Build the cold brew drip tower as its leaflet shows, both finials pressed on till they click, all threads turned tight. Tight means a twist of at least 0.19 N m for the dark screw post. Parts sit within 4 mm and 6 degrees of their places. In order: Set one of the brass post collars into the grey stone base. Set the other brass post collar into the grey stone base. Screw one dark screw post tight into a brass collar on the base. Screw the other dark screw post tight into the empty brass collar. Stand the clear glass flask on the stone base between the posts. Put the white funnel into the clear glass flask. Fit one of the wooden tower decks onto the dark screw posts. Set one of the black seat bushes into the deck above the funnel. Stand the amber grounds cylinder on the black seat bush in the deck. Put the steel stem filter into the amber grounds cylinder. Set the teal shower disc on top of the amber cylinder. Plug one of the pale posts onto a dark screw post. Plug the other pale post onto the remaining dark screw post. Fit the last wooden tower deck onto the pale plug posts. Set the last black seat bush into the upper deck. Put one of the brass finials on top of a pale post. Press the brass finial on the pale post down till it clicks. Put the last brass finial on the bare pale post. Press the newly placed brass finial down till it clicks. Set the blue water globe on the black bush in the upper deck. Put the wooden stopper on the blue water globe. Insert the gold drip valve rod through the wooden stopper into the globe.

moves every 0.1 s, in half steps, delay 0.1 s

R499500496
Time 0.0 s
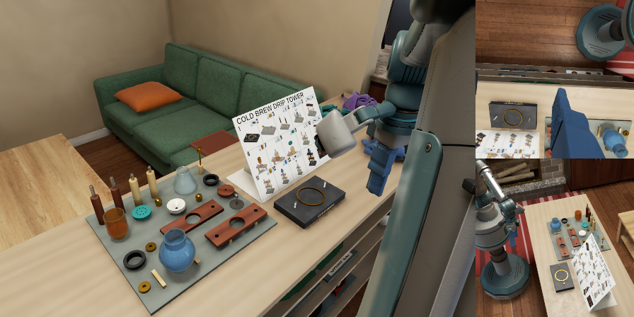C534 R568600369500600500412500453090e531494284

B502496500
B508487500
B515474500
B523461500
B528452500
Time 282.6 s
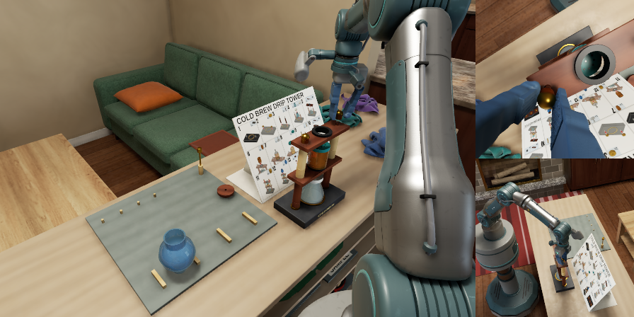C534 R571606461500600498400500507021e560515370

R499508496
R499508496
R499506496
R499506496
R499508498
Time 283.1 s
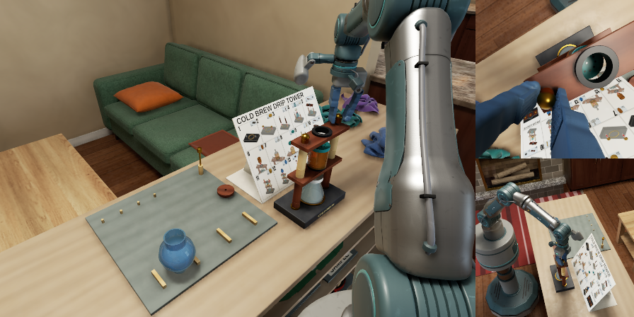C534 R571609460500600498400500507021e560515370

R499508498
R499508496
R499504496
hold
hold
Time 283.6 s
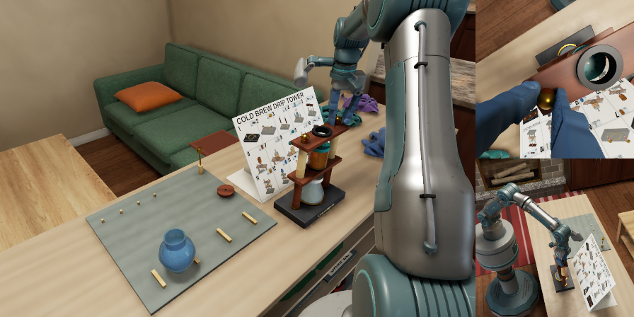C534 R571611460500600499400500507021e560516371

hold
R499500496
R499498496501500502511
hold
R499498496500500500500
hold
R499496496
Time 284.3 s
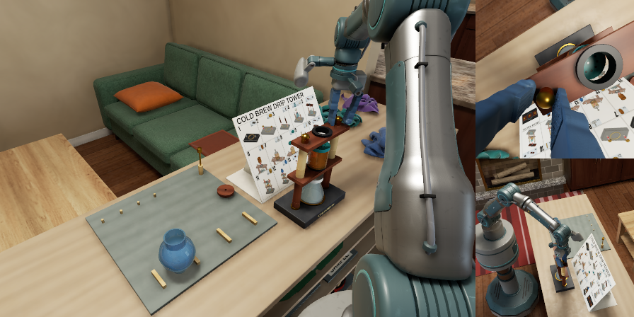C534 R571611460499600499400499507033e560516371

hold
hold
R499482496
R499466496
R507456496502500499500
R517464495
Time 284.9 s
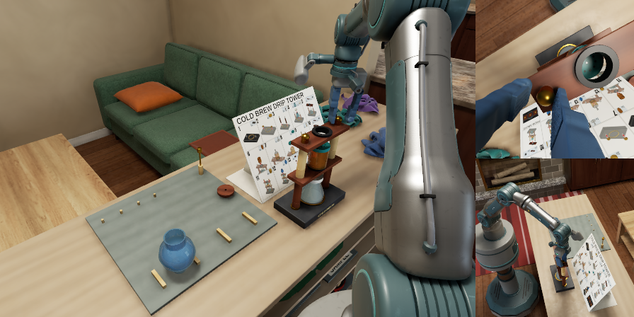C534 R571608460499600499400499507032e560515370

R523482495502500499500
R520500496
R511504494
hold
hold
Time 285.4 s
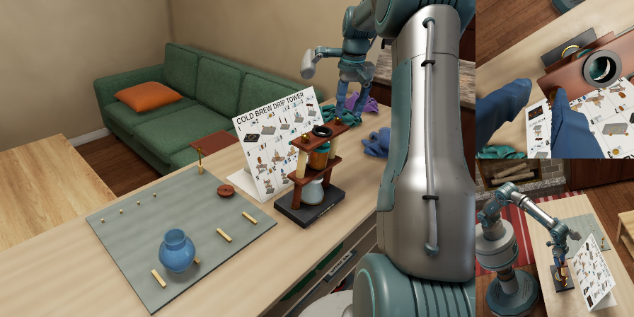C534 R575604460500600500400500507032e562514368

hold
R499502498
R499508498
R499512496
R499518496
R499524496
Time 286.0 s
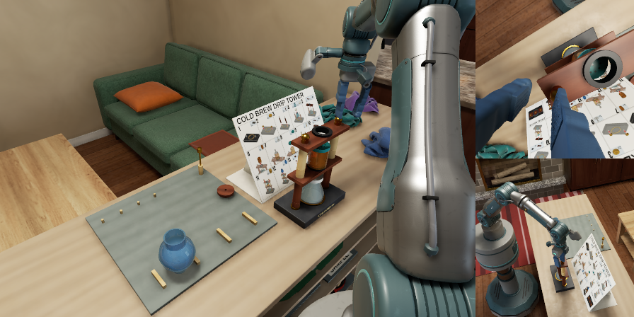C534 R575604460500600500400500507032e562514368

R499528496
R501532496
R501534496
hold
hold
R501496497497500499500
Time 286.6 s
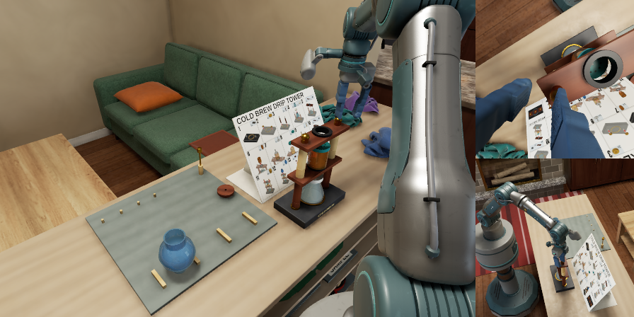C534 R575605460499600501400499507032e562514369

R501488496
R499470496
R494450487
R481434479
R461440468500500500538
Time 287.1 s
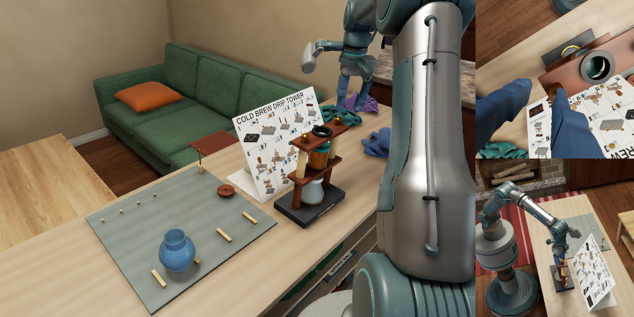C534 R575598459500600500400500507032e562513367

R430468451
R406496435
R393514425500498500500
R392518423
R393520425
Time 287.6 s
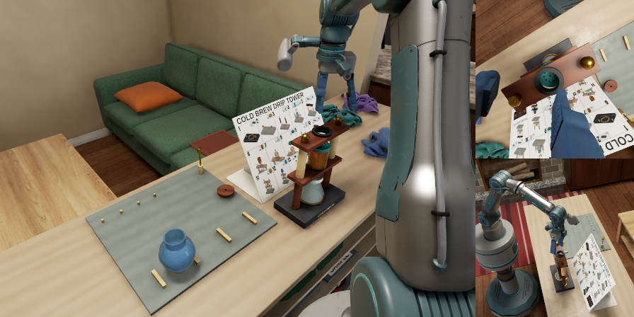C534 R554595446500600500400500506070e554503355

R393522427
R393522427
R393524425500498500500
R393524425
R393526425499498503500
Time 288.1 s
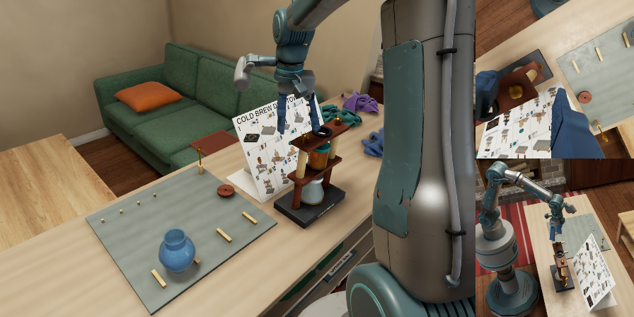C534 R526601428501600501400501505070e544497343

R395528426
R395530426499498503500
R395530426
R395532426
R396534428
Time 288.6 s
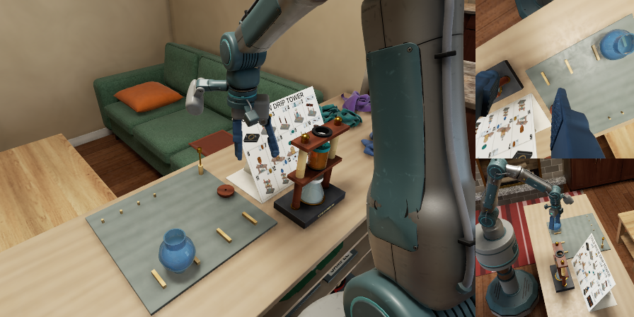C534 R499609410501600500400501504070e536495336

R396536428499498503500
R396536430
R396536430
R396538430
R399542431501498502500
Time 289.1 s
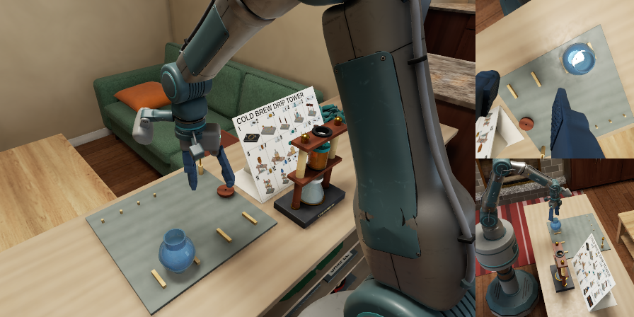C534 R472619392501600500400501503070e524497334

R410558440
R428574451
R455582470
R476576484
R492560496
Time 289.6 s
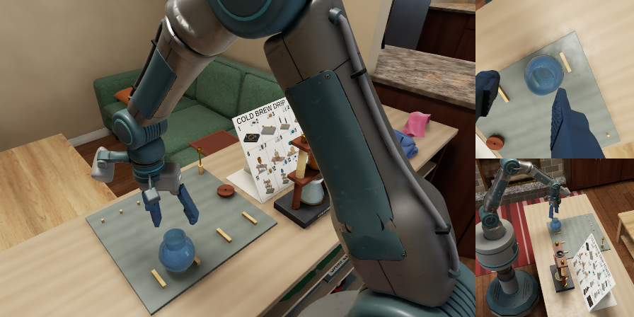C534 R454634380501600501400501502070e509505336

R499540498
R502520499
hold
hold
hold
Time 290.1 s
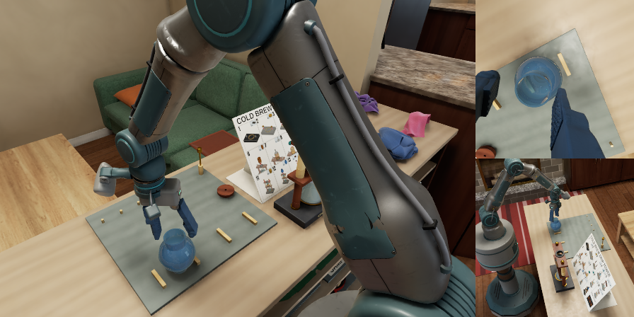C534 R452644379500600500400500502070e504509339

hold
R503498501
R505498503
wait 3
R503514501
R503530503497498499500
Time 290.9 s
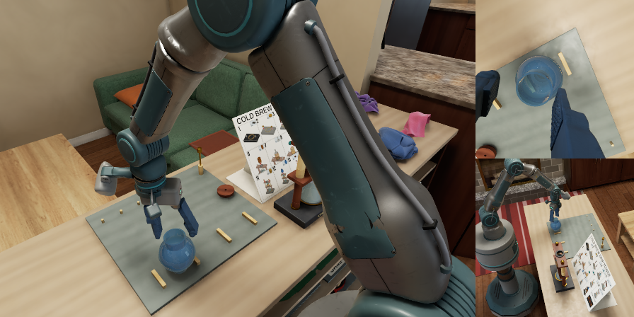C534 R453644380500600500400500502070e504509339

R505536503
R504530501500500500475
R506516498
R508504498
R506498500
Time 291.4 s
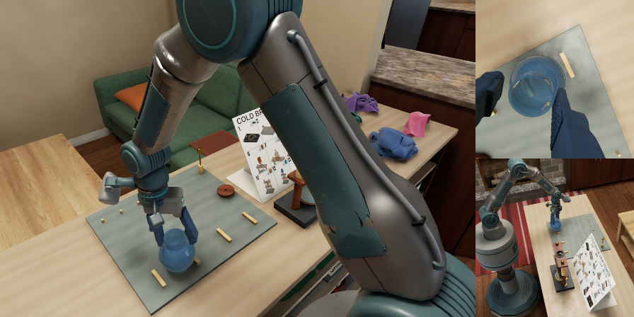C534 R453651380500600500400500502066e500513342

hold
hold
R504474501
R507446502
R514410506
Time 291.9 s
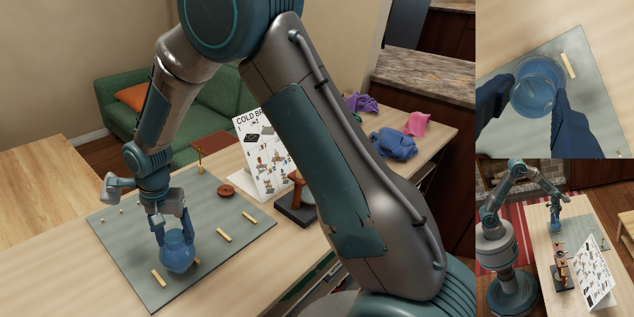C534 R454650381500600500400500502054e501512342

R523388514
R538378526
R554382540
R569394554500502500500
R582408562
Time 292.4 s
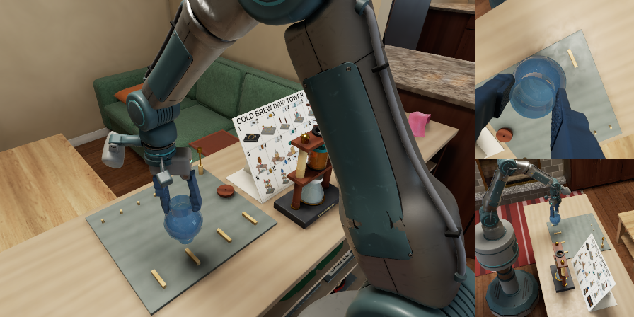C534 R461624386500600500400500502054e516501334

R591420568
R596426571
R597430574499502498500
R599432574
R597432574502502499500
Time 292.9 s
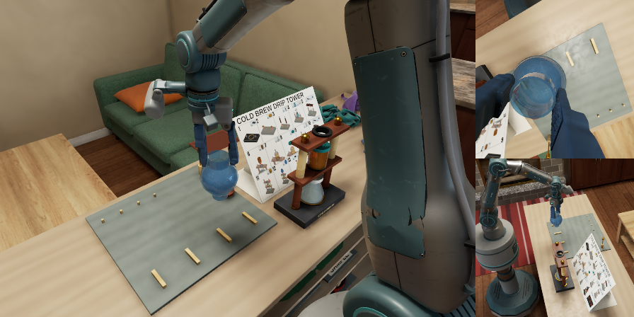C534 R481606401499600499400499503054e531495332

R599432574502502499500
R599434574
R599436576
R599438576
R599438576502502499500
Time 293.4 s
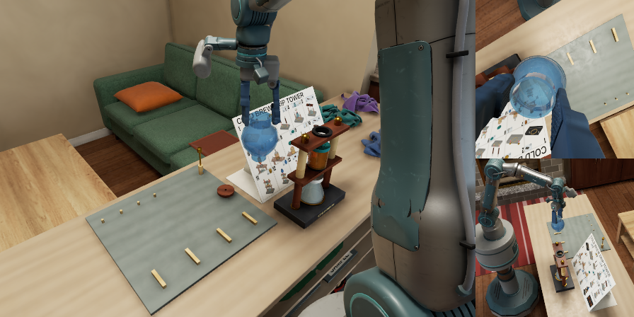C534 R508587421499600499400499505054e540495335

R599440576
R599442576499502498500
R599444576499502498500
R599450576
R596466571
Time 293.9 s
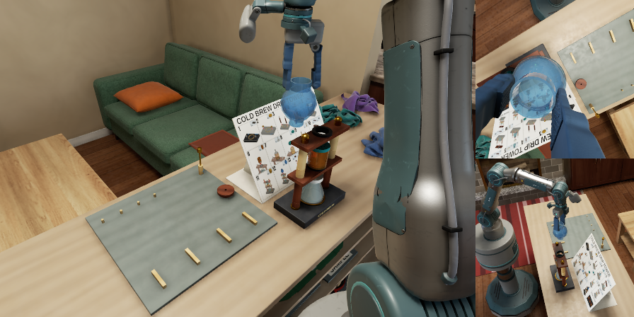C534 R534573441499600499400499506054e547499347

R585490563
R561526546
R536552527
R513556508
R502542499
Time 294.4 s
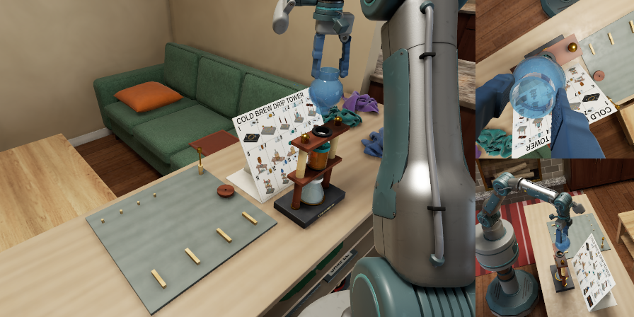C534 R553574455499600499400499506054e553506360

R499522496502502499500
hold
hold
hold
hold
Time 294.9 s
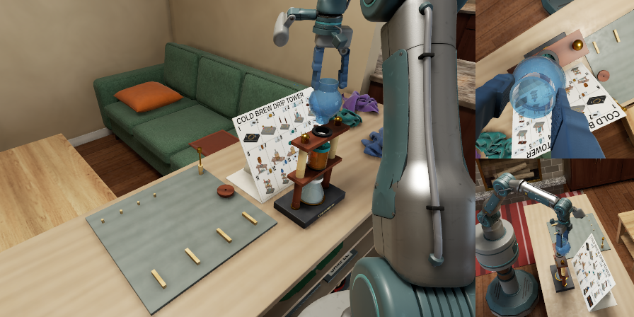C534 R553581455499600499400499507054e553507360

hold
R496496495
R496496493
R496496493
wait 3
R500498494
R498498488
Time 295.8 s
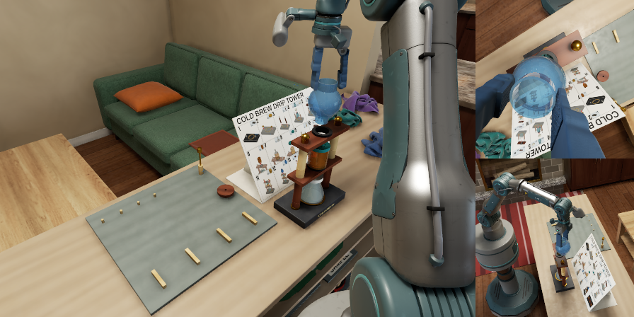C534 R553581455499600499400499507054e553506360

R498498486
R497498484
R500498485
R500498485
R500500485
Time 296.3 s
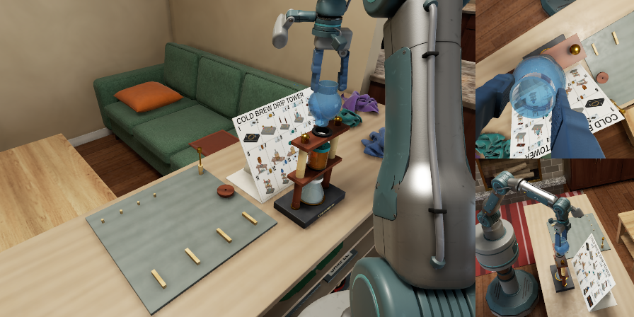C534 R552581452499600500400499507054e553505357

R498500486
R498498486
R500498485
R500498485
R500500485
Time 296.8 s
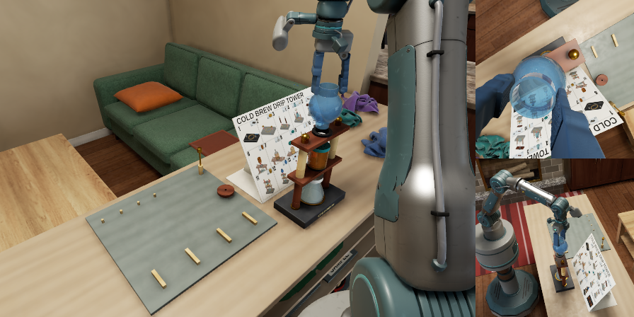C534 R552582450499600499400499507054e553503355

R498502488
R498504492
R499506496
R499508496
R499510496
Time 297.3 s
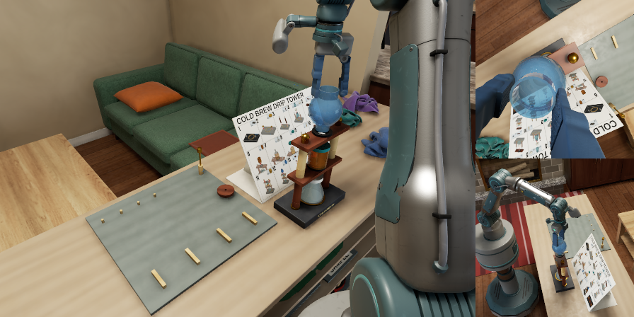C534 R552583448499600500400499507054e552502354

R499508496
R499508498
R499508498
R499508496
R499508496
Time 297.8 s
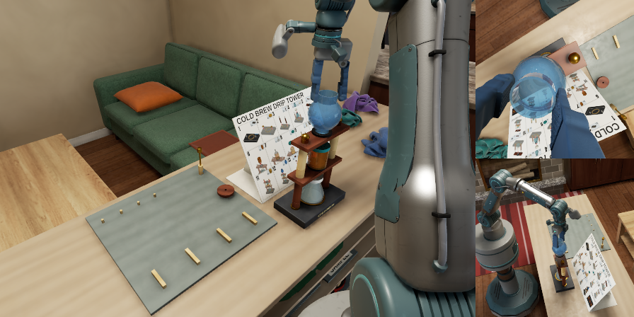C534 R552587448499600499400499507054e552503354

R499508496
R499508496
R499508496
R498506494
R498504494
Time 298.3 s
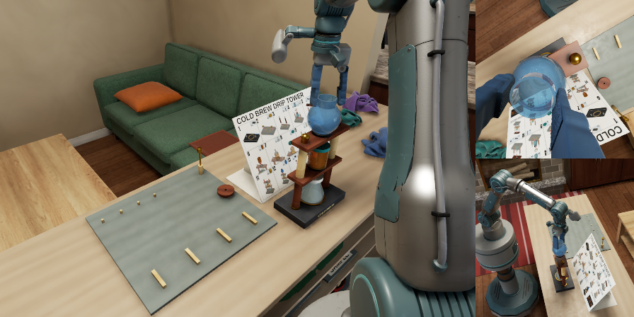C534 R552590448499600499400499507054e552503355

hold
hold
R501500496
R501498496500500500510
hold
hold
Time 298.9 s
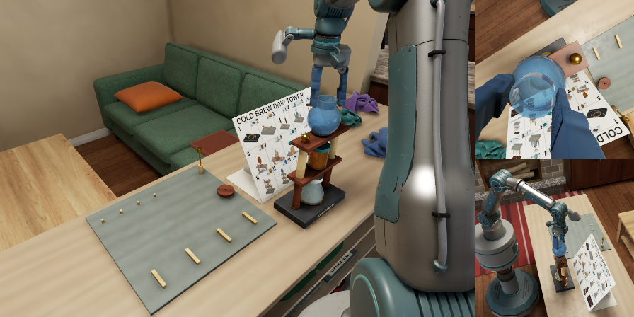C534 R552590448499600500400499507054e552503354

hold
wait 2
R499494496
R497486497
R497468497
R495450497
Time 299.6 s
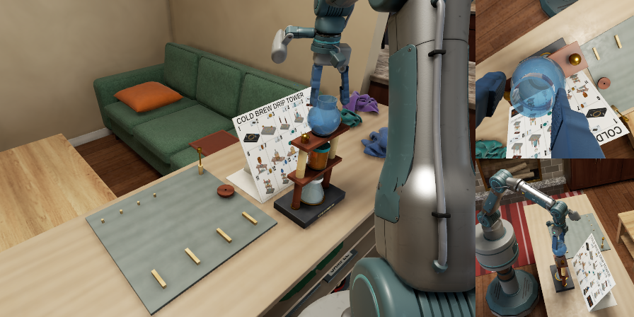C534 R552589448499600500400499507064e552503354

R481436500
R460440500500498500512
R423470503
R393506506500496500500
R375532510500496500500
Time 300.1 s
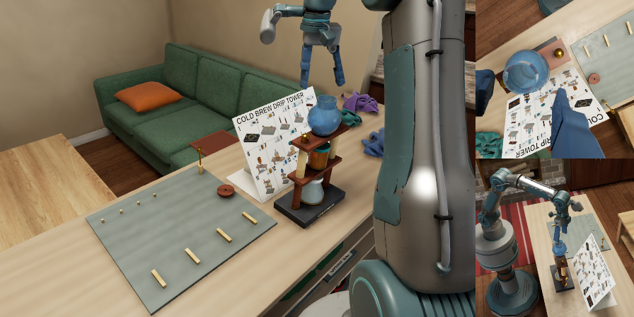C534 R541578449499600500400499506076e549502353

R373540510500496500500
R375540510500496500500
R375540508500496500500
R375544508
R379554509
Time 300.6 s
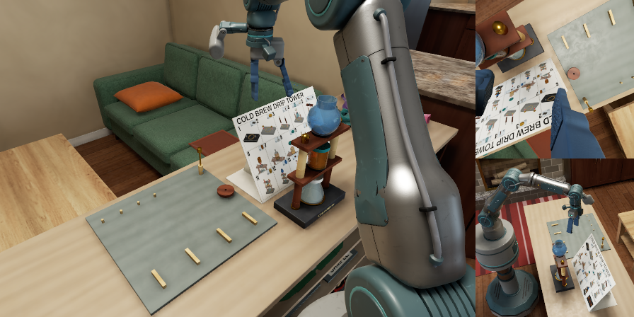C534 R512587452500600499400501503076e536509361

R394572508
R409590505
R430606503
R446618502
R461626504
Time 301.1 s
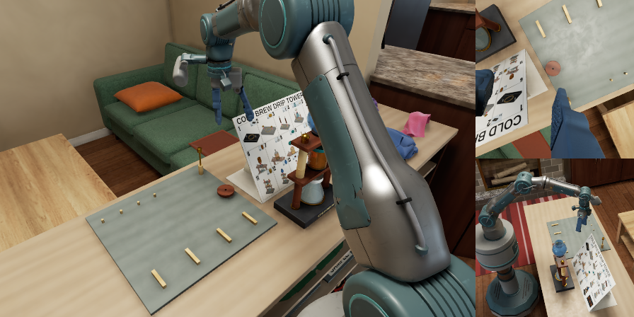C534 R485611455501600499400501502076e523520369

R473628502
R484630501
R491630499
R496628499
R499620498
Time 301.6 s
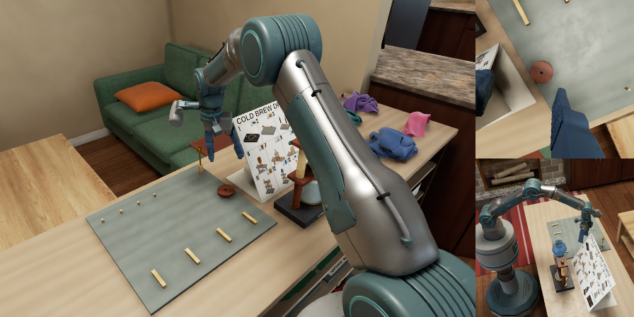C534 R479644456500600499400500502076e516534378

R501606497
R501586497
R502562499
R502542499
R502520499
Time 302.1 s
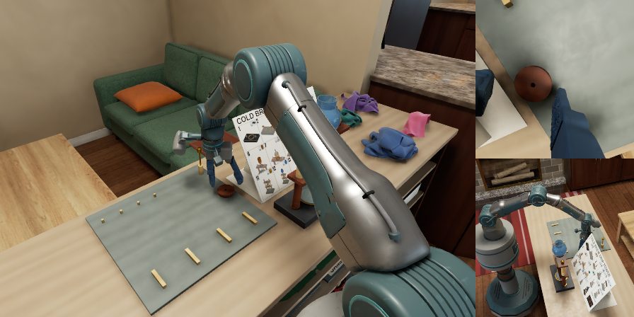C534 R479668456500600499400500502076e513547384

hold
R499496498
hold
R501498497
R503512497502498499500
R505526496
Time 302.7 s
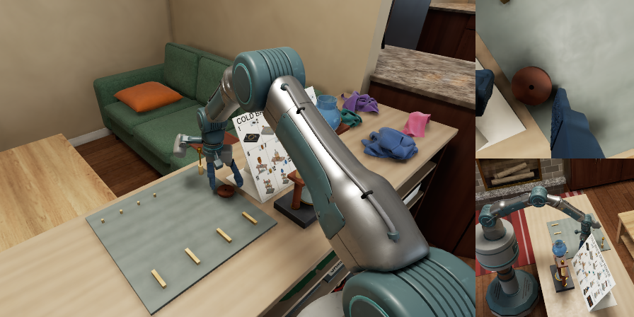C534 R479670456500600500400500502076e512549385

R503532497
R502526499500500500474
R504516499
R506504498
hold
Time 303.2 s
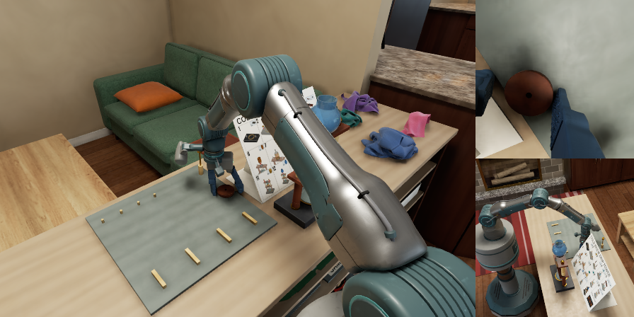C534 R480677456500600500400500501072e512553387

R503496497
hold
hold
R499496498502500499490
hold
hold
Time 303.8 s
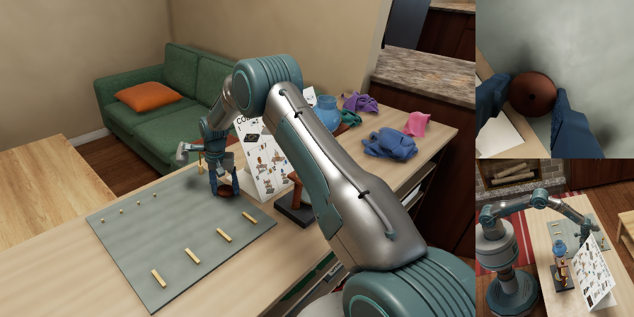C534 R481677456500600500400500501057e512552387

R502498499
hold
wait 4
R501496497
R504496499
hold
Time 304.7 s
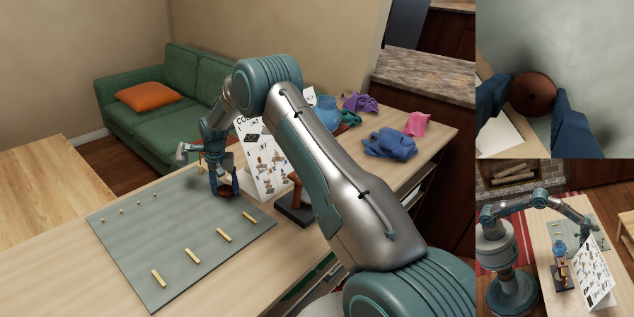C534 R481677456500600501400500501057e512552387

hold
hold
R499476498
R499450498
R499414498
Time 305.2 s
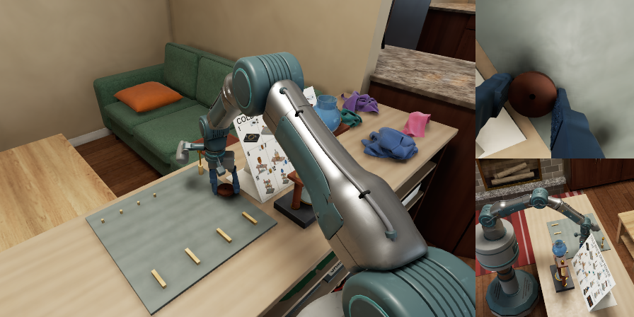C534 R481674456500600501400500501057e512551386

R501394496
R503376495
R505370496498500501500
R508368498
R512368498
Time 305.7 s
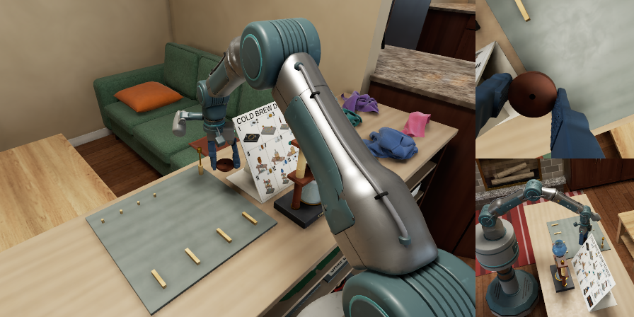C534 R481646456500600501400500502057e516536379

R522370497
R530370497
R543376497
R553380496
R568388495
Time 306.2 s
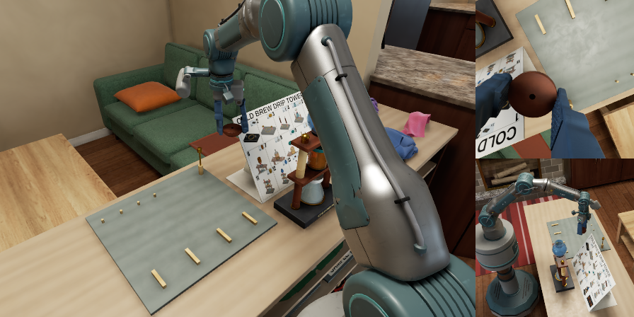C534 R489613456500600501400500502057e523522371

R580398496
R597412495
R607426494497500499500
R615436493495502497500
R617444493491502499500
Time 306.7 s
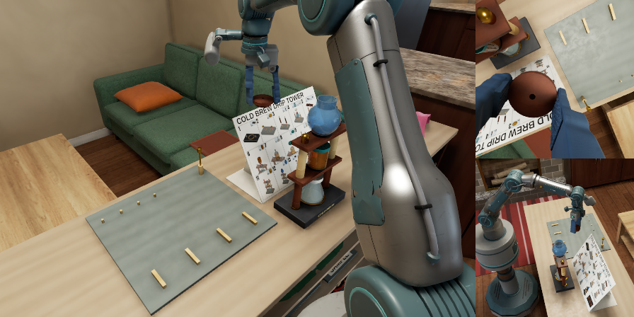C534 R512590454499600500400499502057e535511363

R619448492489504499500
R619448492487504500500
R615448491487504498500
R605454492489504497500
R582476493491502499500
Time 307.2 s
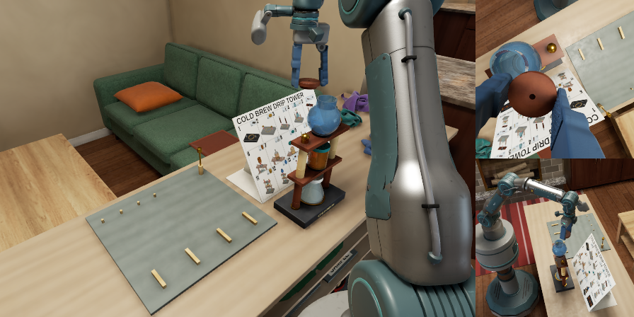C534 R542577453499600490400499505057e547509363

R559500494
R532522494497500499500
R511528496
R499518498
R497506497
